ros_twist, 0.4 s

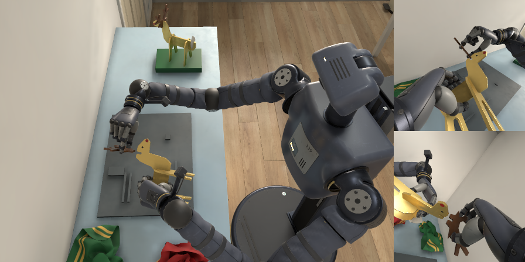R 648 -161 241, 36 69 -63, 28 57 78, 27, tips 15 17 124, 16 73 125, 6 45 63, -10 43 56, -22 41 51. L 564 -43 189, -30 -57 -77, -87 49 -3, 44, tips 16 -16 125, 21 -75 126, 5 -75 125, -12 -74 122, -28 -70 109. Base. Camera 571 470 1153, -14 -57 -81, -97 25 0

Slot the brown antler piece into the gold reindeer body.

right_twist: {linear: {x: -0.005, y: 0.004, z: -0.003}, angular: {x: 0.00, y: -0.02, z: -0.02}}
right_gripper: {position: 0.013}
right_thumb: {thumb_x: 0.000, thumb_y: 0.000, thumb_z: 0.000}
right_index: {index_x: 0.000, index_y: 0.000, index_z: 0.000}
right_middle: {middle_x: 0.000, middle_y: 0.000, middle_z: 0.000}
right_ring: {ring_x: 0.000, ring_y: 0.000, ring_z: 0.000}
right_little: {little_x: 0.000, little_y: 0.000, little_z: 0.000}
left_twist: {linear: {x: 0.000, y: 0.000, z: 0.000}, angular: {x: 0.00, y: 0.00, z: 0.00}}
left_gripper: {position: 0.030}
left_thumb: {thumb_x: 0.000, thumb_y: 0.000, thumb_z: 0.000}
left_index: {index_x: 0.000, index_y: 0.000, index_z: 0.000}
left_middle: {middle_x: 0.000, middle_y: 0.000, middle_z: 0.000}
left_ring: {ring_x: 0.000, ring_y: 0.000, ring_z: 0.000}
left_little: {little_x: 0.000, little_y: 0.000, little_z: 0.000}
cmd_vel: {linear: {x: 0.000, y: 0.000}, angular: {z: 0.000}}
